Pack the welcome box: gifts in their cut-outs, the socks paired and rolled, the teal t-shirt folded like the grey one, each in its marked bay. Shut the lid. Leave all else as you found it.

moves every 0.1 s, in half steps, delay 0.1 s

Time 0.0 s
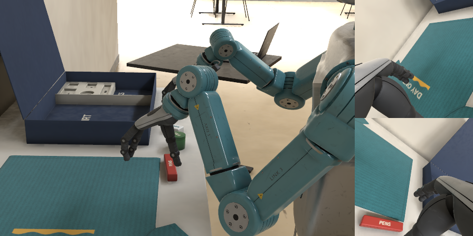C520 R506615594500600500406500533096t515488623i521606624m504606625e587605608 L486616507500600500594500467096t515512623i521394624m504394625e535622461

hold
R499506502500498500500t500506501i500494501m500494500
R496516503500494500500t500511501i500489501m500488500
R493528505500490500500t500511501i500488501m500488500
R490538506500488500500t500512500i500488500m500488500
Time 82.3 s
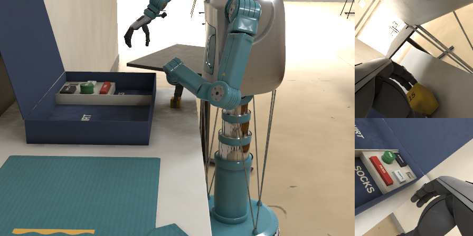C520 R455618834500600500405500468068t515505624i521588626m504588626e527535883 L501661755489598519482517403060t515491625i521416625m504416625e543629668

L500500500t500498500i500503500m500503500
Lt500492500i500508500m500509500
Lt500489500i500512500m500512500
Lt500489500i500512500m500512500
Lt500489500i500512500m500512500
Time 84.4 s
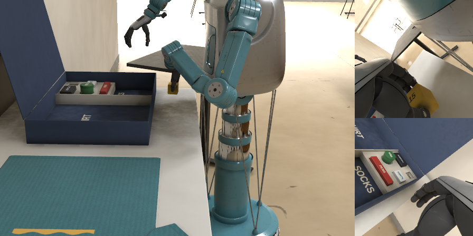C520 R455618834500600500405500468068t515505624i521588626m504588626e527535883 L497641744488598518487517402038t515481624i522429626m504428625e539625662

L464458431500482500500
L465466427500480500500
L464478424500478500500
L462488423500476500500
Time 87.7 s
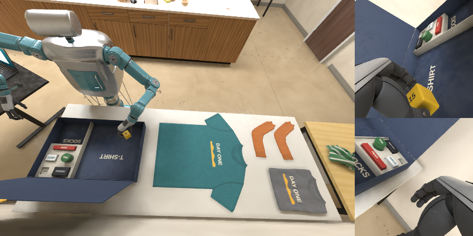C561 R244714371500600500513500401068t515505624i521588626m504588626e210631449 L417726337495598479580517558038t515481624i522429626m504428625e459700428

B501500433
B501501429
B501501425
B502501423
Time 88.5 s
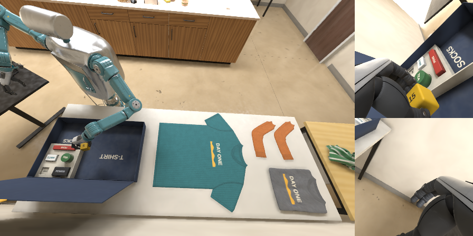C561 R213714423500600500468500405068t515505624i521588626m504588626e216631507 L352726316486598483597517517038t515481624i522429626m504428625e432700380

L502500501 B501500428
B502500432
B502501437
B501501443
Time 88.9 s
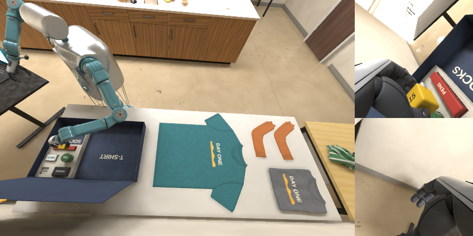C561 R207714452500600500448500415068t515505624i521588626m504588626e229631533 L319726317483598487599516495038t515481624i522429626m504428625e410700361

B500500450
B501500457
B501500466
B500500475
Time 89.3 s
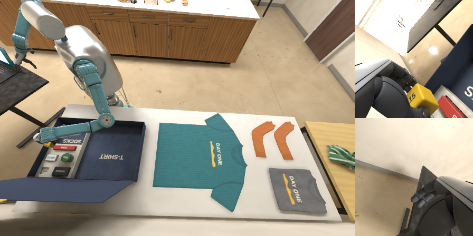C561 R207714471500600500437500423068t515505624i521588626m504588626e242631550 L300726322481598489597517482038t515481624i522429626m504428625e393700351

Li499509498m501504499 B500500484
B500501492
hold
hold
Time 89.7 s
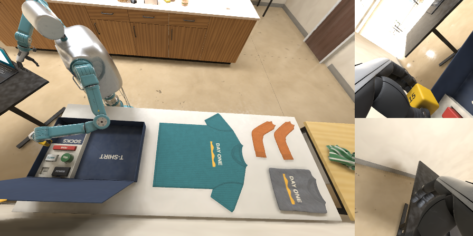C561 R207714478500600500432500426068t515505624i521588626m504588626e247631555 L292726324481598490596517476038t515481624i521429626m505428625e387700348

hold
hold
hold
hold
L499502484500498500500
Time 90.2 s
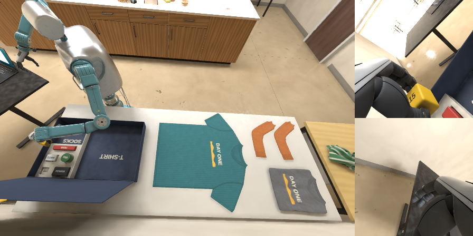C561 R207714478500600500432500426068t515505624i521588626m504588626e247631555 L292726324481598490596517477038t515481624i521429626m505428625e387700348

L499504466500496500500
L499506444500492500500
L499506430500490500500
L498508423500488500500
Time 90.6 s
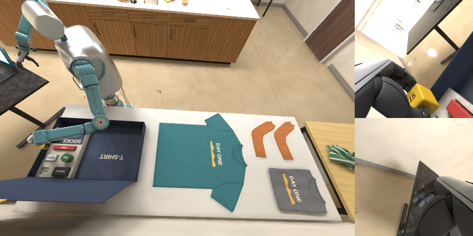C561 R208714478500600500432500426068t515505624i521588626m504588626e247631555 L292727317481598490596517480038t515481624i521429626m505428625e385700347

L499508421500488500500
L499508421500490500500
L498508423498490499500
L497516429498490499500
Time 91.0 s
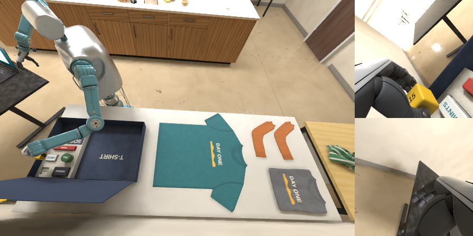C561 R208714478500600500432500426068t515505624i521588626m504588626e247631555 L292729302482598489598517487038t515481624i521429626m505428625e377698344

L496526436497492501500
L494538453499494502500
L494544468
L495538479
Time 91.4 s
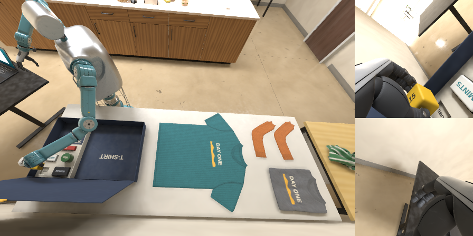C561 R208714478500600500432500426068t515505624i521588626m504588626e247631555 L291733288482598488598517492038t515481624i521429626m505428625e368696342

L497528487498500499500
L498516495
hold
hold
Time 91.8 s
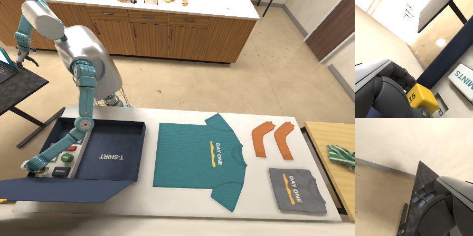C561 R208714478500600500432500426068t515505624i521588626m504588626e247631555 L290741284482598488598517493038t515481624i521429626m505428625e364696342

hold
L498504499
L498508499
L496514500
L496518500
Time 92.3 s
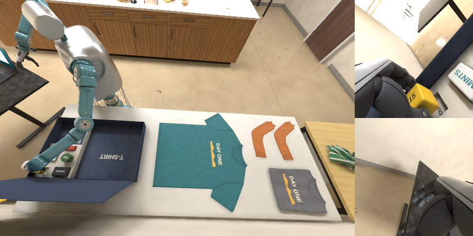C561 R208714478500600500432500426068t515505624i521588626m504588626e247631555 L290742284482598487598517493038t515481624i521429626m505428625e363697342

L496520500
L497520501
L498518499
L498516499
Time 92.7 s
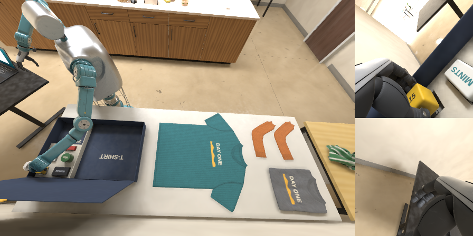C561 R208714478500600500432500426068t515505624i521588626m504588626e247631555 L289746284482598487598517493038t515481624i521429626m505428625e361697343

L498512499
L497510501
Lt502487498
hold
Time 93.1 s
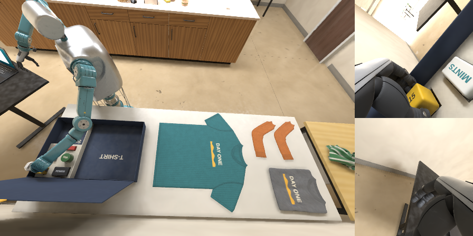C561 R208714478500600500432500426068t515505624i521588626m504588626e247631555 L289747283482597487598518493038t515481624i521429626m505429625e360697343

hold
hold
hold
hold
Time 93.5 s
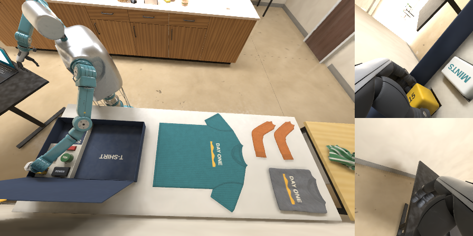C561 R208714478500600500432500426068t515505624i521588626m504588626e247631555 L289748283481597487598518493038t515481624i521429626m505429625e360697343

hold
hold
hold
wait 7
Lt501491499i500503499m500501500
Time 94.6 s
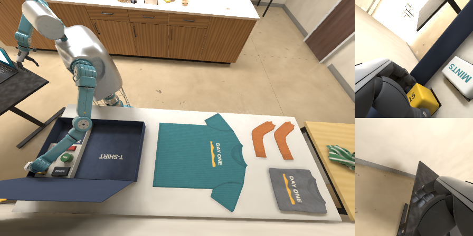C561 R208714478500600500432500426068t515505624i521588626m504588626e247631555 L289748283482597487598518493038t516481624i521429626m505429625e360697343

Lt498512500i500501500m500501500
Lt499511500i500501500m500501500
Lt499511499i500501500
Lt499508499m500499500
Lt500502500
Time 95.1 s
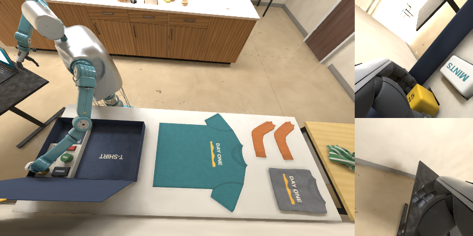C561 R208714478500600500432500426068t515505624i521588626m504588626e247631555 L289749284482598487598517493047t514491624i521429626m505430625e360698343

Lt500499500
hold
Lt500498500
hold
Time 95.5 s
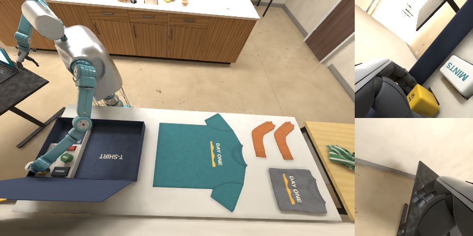C561 R208714478500600500432500426068t515505624i521588626m504588626e247631555 L289749284482598487598517493049t514493624i521429626m505429625e360698343

hold
hold
hold
hold
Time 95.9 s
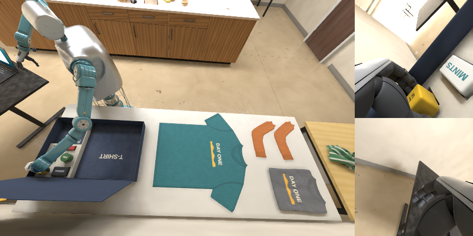C561 R208714478500600500432500426068t515505624i521588626m504588626e247631555 L289749284482598487598517493048t514492624i521429626m505429625e360698343

hold
hold
hold
hold
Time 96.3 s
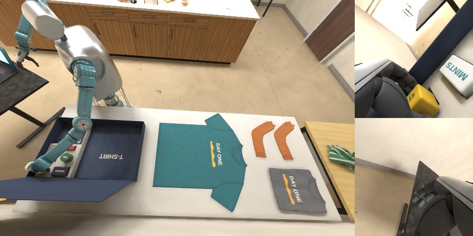C561 R208714478500600500432500426068t515505624i521588626m504588626e247631555 L289749284482598487598517493048t514492624i521429626m505429625e360698343

hold
hold
hold
hold
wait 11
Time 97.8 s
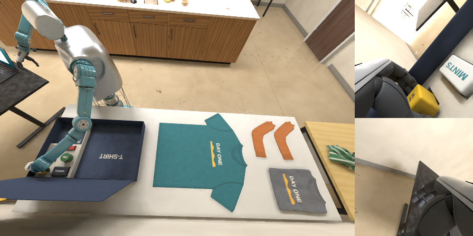C561 R208714478500600500432500426068t515505624i521588626m504588626e247631555 L289749284482598487598517493048t514492624i521429626m505429625e360698343

hold
hold
hold
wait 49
L502500501500500504500
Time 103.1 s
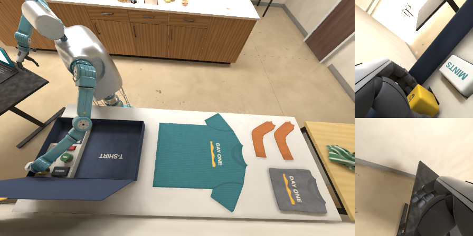C561 R208714478500600500432500426068t515505624i521588626m504588626e247631555 L289749284482598487598517493048t514492624i521429626m505429625e360698343

L503498499500500509500
L503496499501500516500
L503494499501500521500
L504494500500500522500
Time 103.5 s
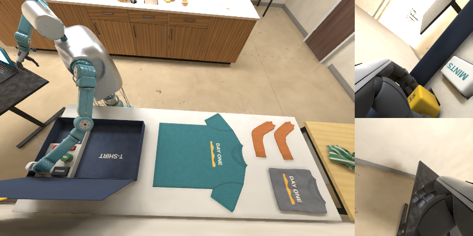C561 R208714478500600500432500426068t515505624i521588626m504588626e247631555 L289748284476596488597523493048t514492624i521429626m505429625e361699344

L504494500500500522500
L503496499502500523500
L503496499502500523500
L502496501501500521500
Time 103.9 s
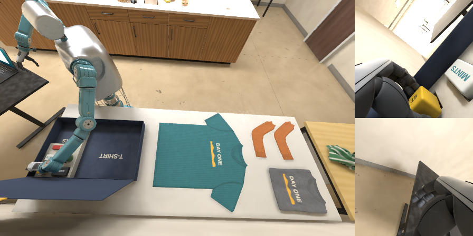C561 R208714478500600500432500426068t515505624i521588626m504588626e247631555 L289747283460591488592539493048t514492624i521429626m505428625e363701346

L504498500501500516500
L503498499501500512500
L500498500500500509500t500499500
L497500501
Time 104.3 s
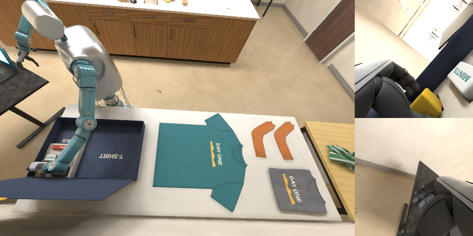C561 R208714478500600500432500426068t515505624i521588626m504588626e247631555 L289746283448585489586551494048t514492624i521429626m505428625e363703347

L495502502
L493500501t500499500
L492500498
L494502499
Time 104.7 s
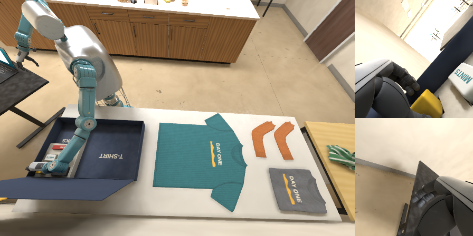C561 R208714478500600500432500426068t515505624i521588626m504588626e247631555 L288746284447584489585552494048t514491624i521429626m505428625e362703347

L493502501
L493502501
L494500499
hold
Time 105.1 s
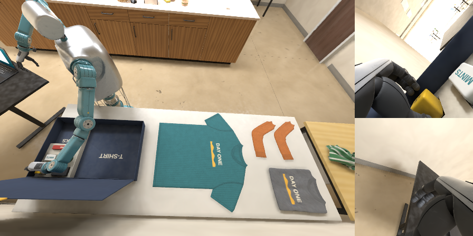C561 R208714478500600500432500426068t515505624i521588626m504588626e247631555 L287746284447584489585552494048t514491624i521429626m505428625e360702347

hold
Lt500498501
Lt500495501
hold
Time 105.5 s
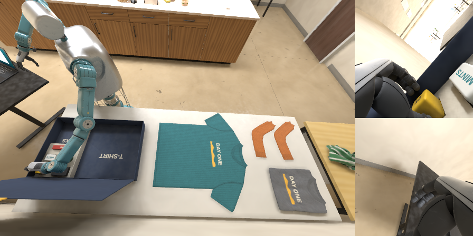C561 R208714478500600500432500426068t515505624i521588626m504588626e247631555 L286746284447584489585552494048t514491624i521429626m505428625e360702347

Lt500496501
Lt500499500
Lt500502500
Lt499504499
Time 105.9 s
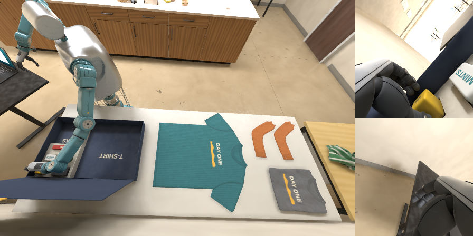C561 R208714478500600500432500426068t515505624i521588626m504588626e247631555 L287746284447584489585552494046t514490625i521429626m505428625e360702347

Lt499506499
Lt499505499
Lt500501499
Lt501496500
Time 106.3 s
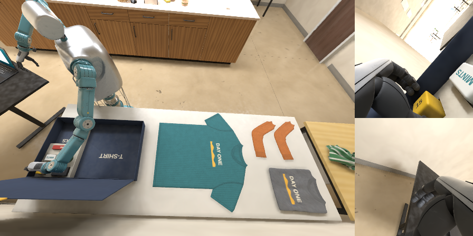C561 R208714478500600500432500426068t515505624i521588626m504588626e247631555 L286746284447584489585552494052t513495624i521429626m505428625e360702347

L504496500
L511492501t501495501
L515482501501500498500t501495501
L513470502501500494500t500498500
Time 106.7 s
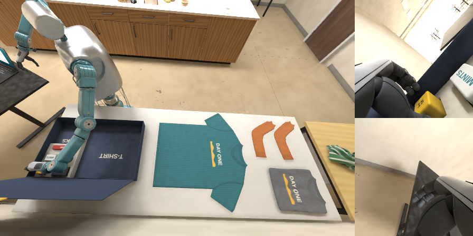C561 R207714478500600500432500426068t515505624i521588626m504588626e247631555 L287745284447584489585552494048t514492624i521429626m505428625e361703347

L506464505500500491500
L504466506498500490500t500501500
L504470506499500493500t500501500
L503480504501500494500
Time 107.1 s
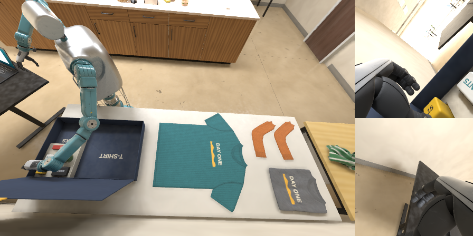C561 R208714478500600500432500426068t515505624i521588626m504588626e247631555 L289738285453587488588547494046t514490624i521429626m505428625e367703347

L501488503
hold
hold
L500496500t501495500i500497500m500497500
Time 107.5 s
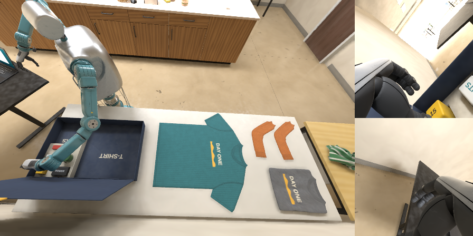C561 R208714478500600500432500426068t515505624i521588626m504588626e247631555 L290736285455588489589545494047t514490624i521429626m505428625e369702347

L504482504t501494500i500493500m499493500
L509464513t501495500
L508452529499502497500
L504450546501504494500
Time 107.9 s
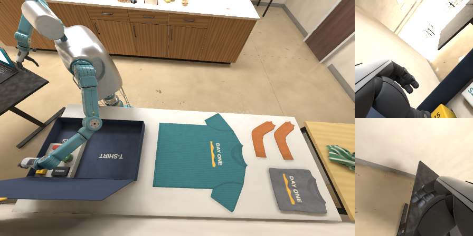C561 R208714478500600500432500426068t515505624i521588626m504588626e247631555 L291730287455588488589545494048t515485625i521423626m504422625e372702347

L495466564503504490500
L485484580503506486500e536496504
L479494588503508484500
L478496590503508484500
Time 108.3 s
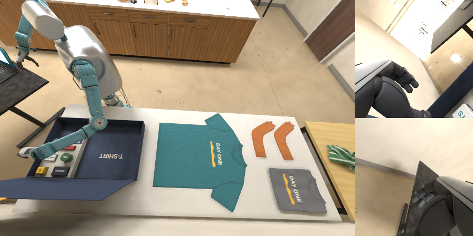C561 R208714478500600500432500426068t515505624i521588626m504588626e247631555 L290724299461592490592538492048t515485625i521422626m504422625e380702348

L477500591503508484500
L478498590503508484500
L478498590504508482500
L478498590504508482500
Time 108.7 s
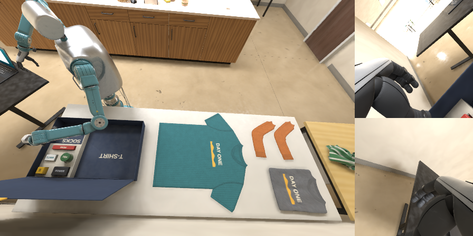C561 R208714478500600500432500426068t515505624i521588626m504588626e247631555 L285724321474596495596525486048t515485625i521422626m504422625e382702348

L475500590503508481500
L475500590502508483500
L477498591503508484500
L478498590503508484500
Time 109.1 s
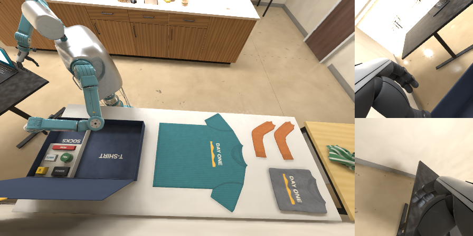C561 R208714478500600500432500426068t515505624i521588626m504588626e247631555 L281724341487599497597512481048t515485625i521422626m504422625e377702348

L480498582503506484500
L482498569503506486500
L488500552503504490500
L490500538503504495500
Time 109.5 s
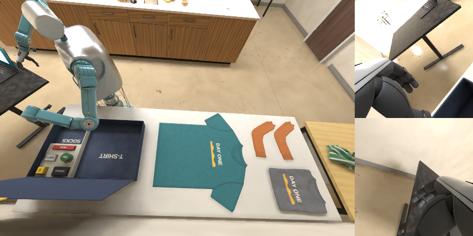C561 R207714478500600500432500426068t515505624i521588626m504588626e247631555 L277724357498600499597502477048t515485625i521422626m504422625e367704348

L495500520502502496500
hold
hold
hold
hold
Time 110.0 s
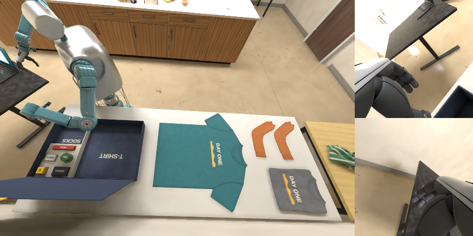C561 R208714478500600500432500426068t515505624i521588626m504588626e247631555 L276724361500600500597500476048t515485625i521422626m504422625e364705349

R497502501500502500500
R494506504500504500500e499518506
R490510506500508500500e500532513
R488516507497510501500e501544516
R485520504497512501500e500556518
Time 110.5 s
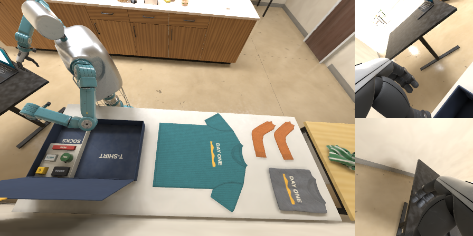C561 R206715478500600500430500429068t515505624i521588626m504588626e247634557 L276724361500600500597500476048t515485625i521422626m504422625e364705349

R484526501498514499500e498570517
R483532498498516499500e496582512 L500500500
R485536490498518499500
R487540480499518497500
